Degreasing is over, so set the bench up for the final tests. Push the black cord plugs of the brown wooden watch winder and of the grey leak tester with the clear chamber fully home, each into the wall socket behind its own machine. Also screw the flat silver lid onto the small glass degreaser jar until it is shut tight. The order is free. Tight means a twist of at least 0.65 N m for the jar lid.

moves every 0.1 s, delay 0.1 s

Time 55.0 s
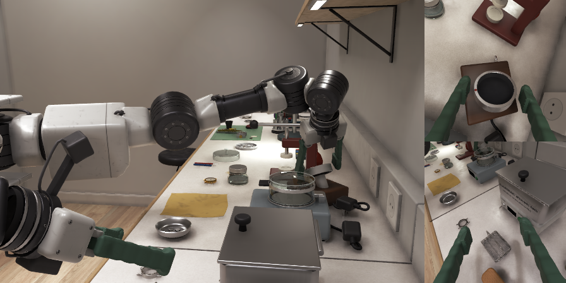C513 R476574379552554566578500438085e437565265 L567587510508584554597481515086e478548480

L500484484492497497500
L503488483487495495500
L505492481481494493465
L506497481477492491500
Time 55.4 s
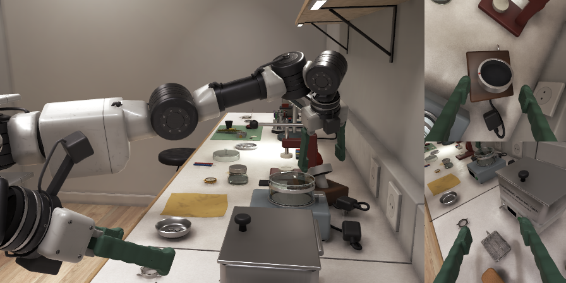C513 R476574379552554566578500438085e437565265 L568580503511591541595478523086e478542479

L508501482474491491500
L511505483472491491500e496500518
L512507484471490491500
L512509485471490491500
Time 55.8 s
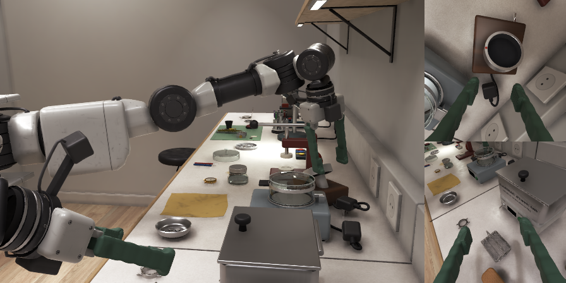C513 R476574379552554566578500438085e437565265 L572581495521598505587479545052e477541485

L512512485471491492500
L512515487473492494500
L511514489476493495500
L507511492482495496500
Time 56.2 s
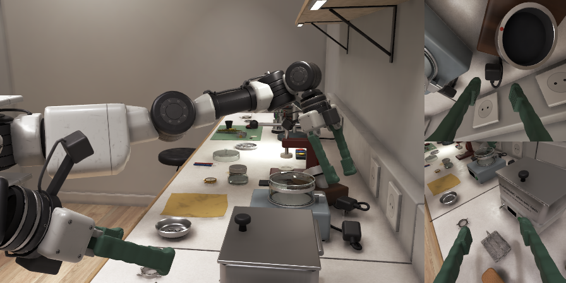C513 R476574379552554566578500438085e437565265 L577587489534589469578493563051e476548493

L504508495489497497500
L502504497495498498500
hold
hold
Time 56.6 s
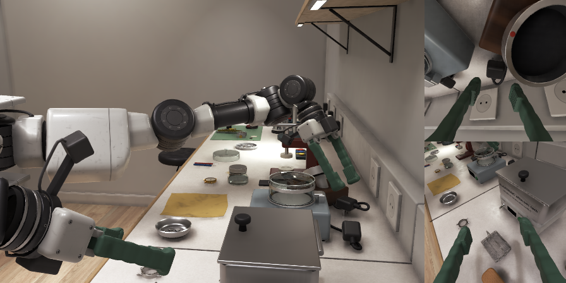C513 R476574379552554566578500438085e437565265 L579590487539582458574499567051e475554496

hold
hold
L501501500
hold
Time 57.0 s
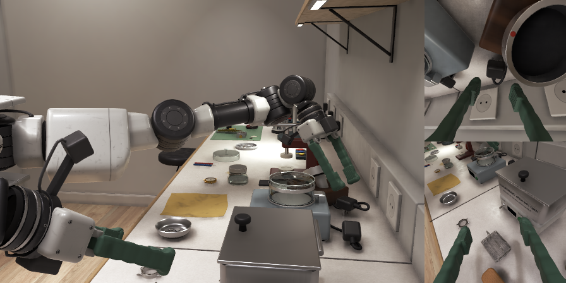C513 R476574379552554566578500438085e437565265 L579590487539582458574499567051e475554496

hold
L500500500
hold
hold
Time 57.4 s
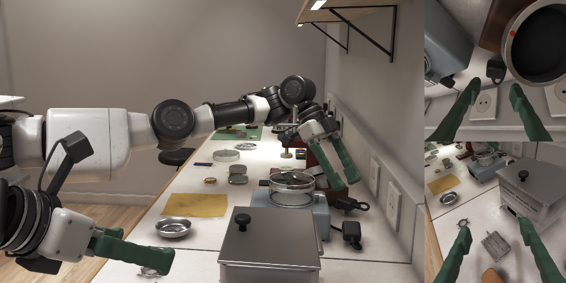C513 R476574379552554566578500438085e437565265 L579590487539582458574499567051e475554496

L500504499497500499494
L500508498495500498500
L501513498495500497500
L501516497495500497500
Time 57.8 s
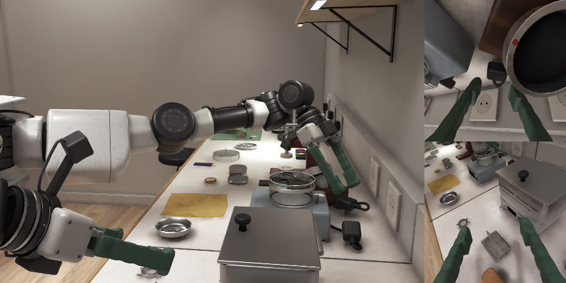C513 R476574379552554566578500438085e437565265 L579592486541579454574500567045e475556497

L501517497496500498500
L501515498
L501511498
L501506498
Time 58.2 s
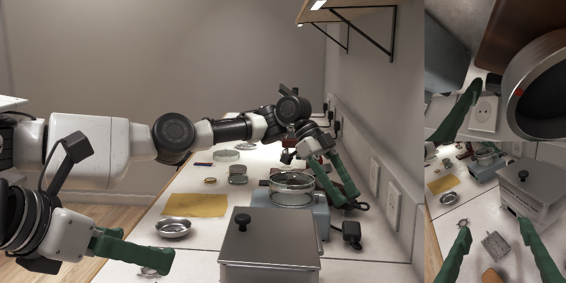C513 R476574379552554566578500438085e437565265 L580599485543576451574501567045e474562497

L500503499
hold
hold
L500501500500500500460
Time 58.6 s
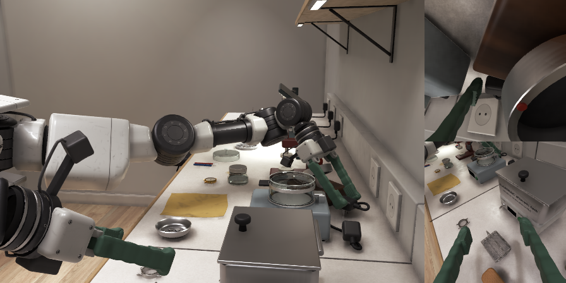C513 R476574379552554566578500438085e437565265 L580600485543576451574501567045e474563497

L500501500500500500460
L500500500500500500460
L500499500500500500462
hold
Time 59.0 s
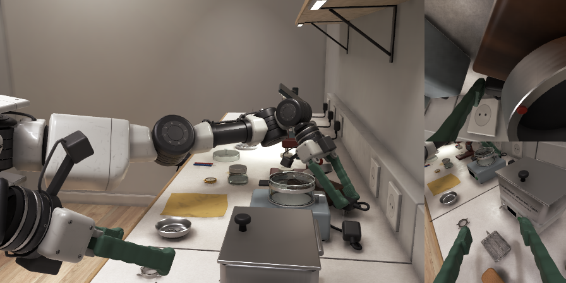C513 R476574379552554566578500438085e437565265 L580601485543576451574501567035e474563497

hold
L500500500
hold
hold
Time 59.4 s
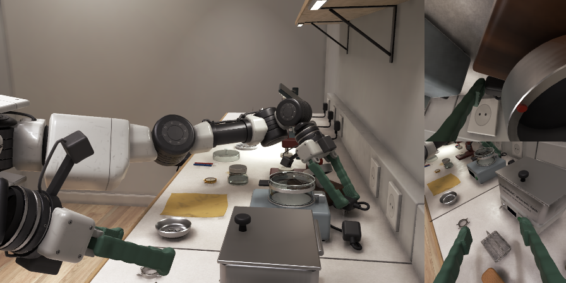C513 R476574379552554566578500438085e437565265 L580600485543576451574501567034e474563497

L500497500
L500493501501501499500
L500489502503503497500
L501486503506506495500
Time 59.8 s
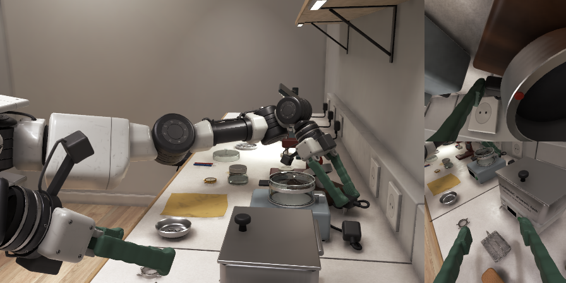C513 R476574379552554566578500438085e437565265 L580599485543576452575500566034e474563497

L503485504511511493500
L504486506516515490500
L506486508519518487500
L507485509521521486500
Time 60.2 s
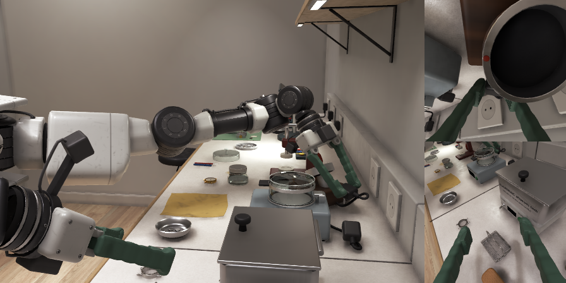C513 R476574379552554566578500438085e437565265 L581593488544580459585479549034e474558497

L507486511522522486500
L507485511522522486500
L507486511522522486500
L507486512522522487500
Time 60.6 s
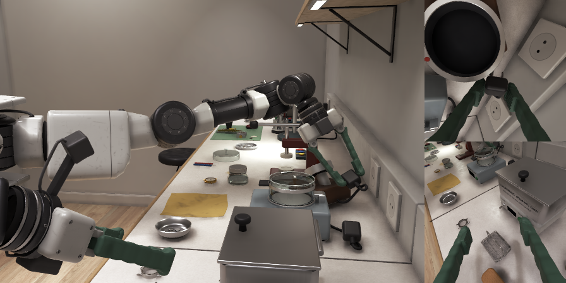C513 R476574379552554566578500438085e437565265 L584588492548583471587451507034e475554496

L507488513522522488500
L507489513521522488500
L507491514521522488500
L506494515521522489500
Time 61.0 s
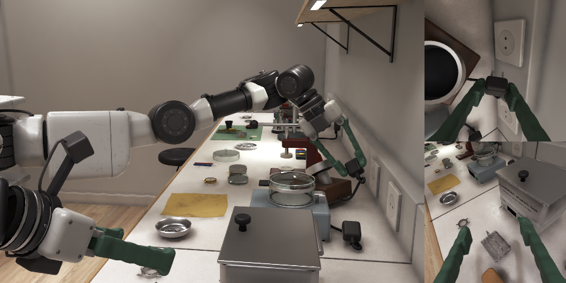C513 R476574379552554566578500438085e437565265 L587583498555581481572442461034e474552497

L505497516520521490500
L504500516520521491500
L503504516520521492500
L503508515520521492500
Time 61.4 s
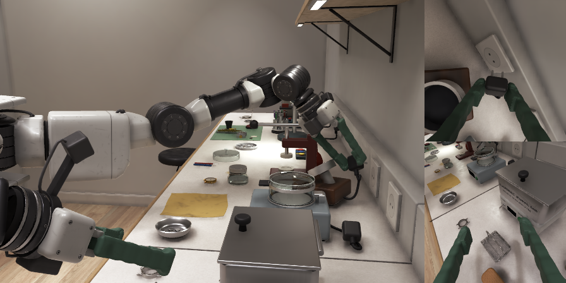C513 R476574379552554566578500438085e437565265 L589583505561578487544453424034e473554501

L503512515521522492500
R500500500 L504515514521522492500
L504517512520520493500
L505519509519518494500
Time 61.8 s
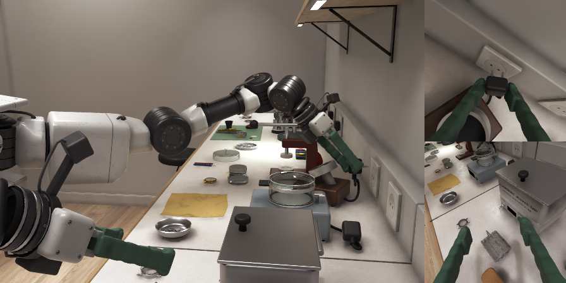C513 R476574379552554566578500438085e437565265 L591588510567574490511477403034e471559505

L505517507516515495500
L504514505512512496500
L502511504509508497500
L501508504505504498500
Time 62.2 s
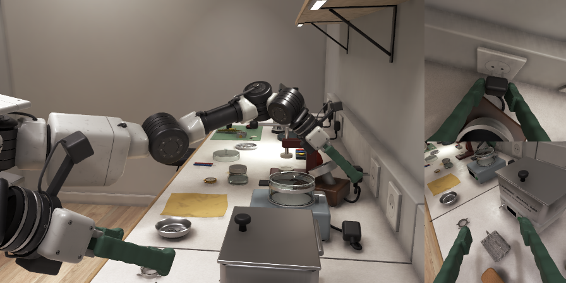C513 R476574379552554566578500438085e437565265 L593593512570570490488498401034e469564508

L500506502502502500500
hold
hold
hold
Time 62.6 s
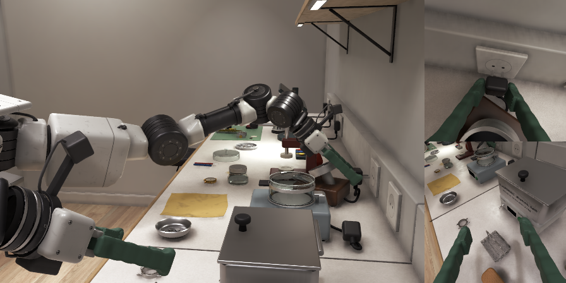C513 R476574379552554566578500438085e437565265 L593594513571570490485501401034e468565509

L502502501501500500500
L504503501502500499500
L505503500
L505502500
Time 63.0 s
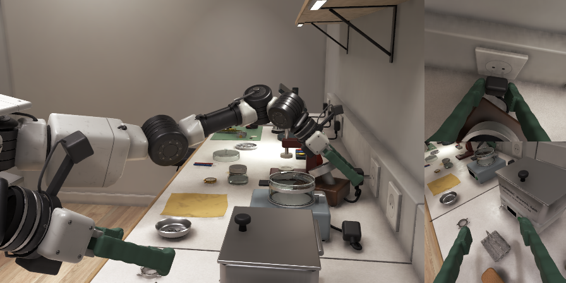C513 R476574379552554566578500438085e437565265 L594595513572569491485503401034e469566509

L505501500
L505500500
L506500500
L507501500
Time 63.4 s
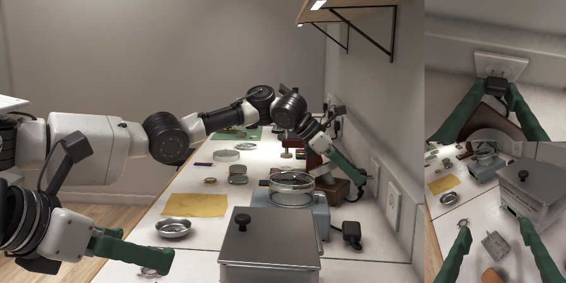C513 R476574379552554566578500438085e437565265 L596595513571569491485503401034e470563507

hold
hold
L507502500
L511502499
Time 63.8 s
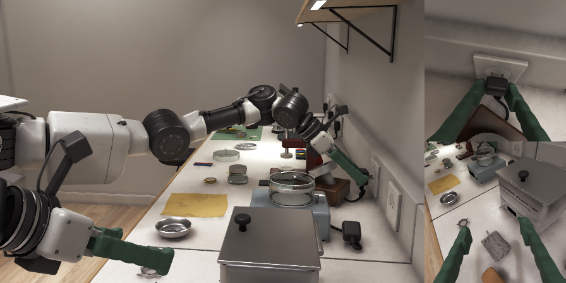C513 R475574379552554566578500438085e437565265 L597595512571569491484503401034e470561506

L514502499
L513502499
L514502499e505486487
L517502499e505487486
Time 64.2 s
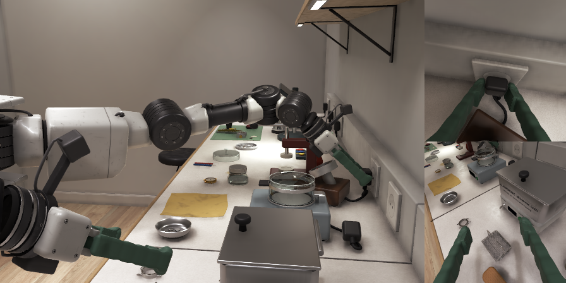C513 R475573378552554566578500438085e437565265 L599595512570570491484503401034e472555503

L518502498e504489489
L517502498
hold
L516502499
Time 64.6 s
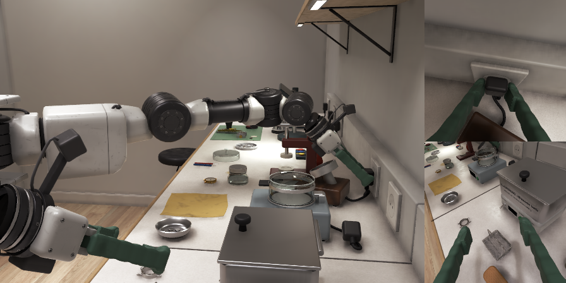C513 R474573378553554566578500438085e437565265 L600595512569571491484503401034e473550499

L513500501500498496500e500511501
L507501501e498520507
L503502501500499497500e496522510
L499502501
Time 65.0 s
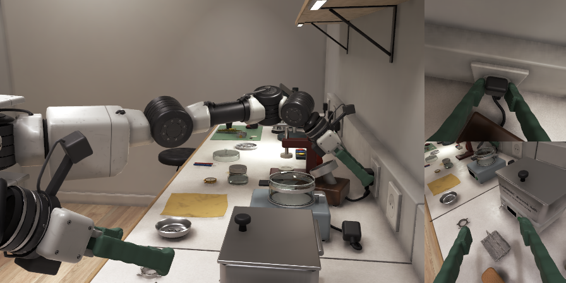C513 R476574379552554566578500438085e437565265 L600595512570571491485502401034e473552501

L498502501
hold
L498502501
hold
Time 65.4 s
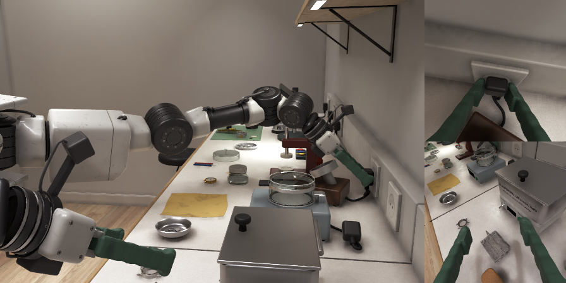C513 R476574379552554566578500438085e437565265 L600595512571570491485502401034e472557503

L499499500500500500500
hold
hold
hold
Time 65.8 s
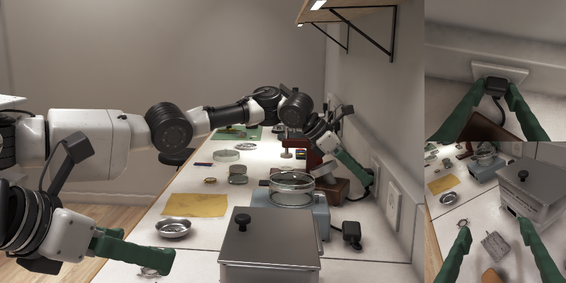C513 R476574379552554566578500438085e437565265 L600595512571570491485502401034e472556503

hold
hold
hold
hold
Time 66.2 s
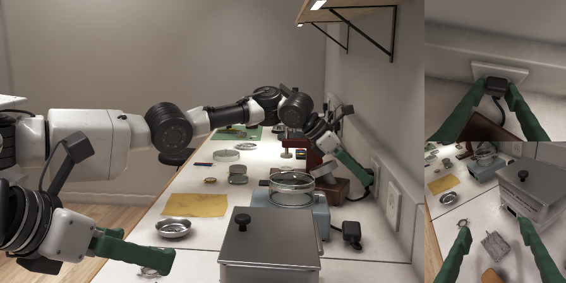C513 R476574379552554566578500438085e437565265 L600595512571570491485502401034e472556503

L499499500500500500519
hold
hold
L500500500
